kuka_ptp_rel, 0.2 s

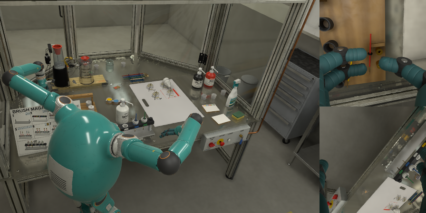R joints 74 132 -58 121 143 -83 -90, 244 -380 343, 4 41 -91, -20 90 39, 126, tips 0 -75 146, 12 74 147, -12 74 147. L joints 85 133 -100 97 -62 78 -156, 180 626 203, 0 -15 -99, -66 -74 12, 15, tips 0 17 129, 12 -16 130, -12 -15 130. Torso joints 487. Base. Camera -732 -820 1334, 71 40 -58, 56 -82 11

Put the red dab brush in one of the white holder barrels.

L: PTP_REL {A1 -0.77, A2 -0.60, A3 -3.14, A4 0.44, A5 0.18, A6 -3.87, A7 -1.00}
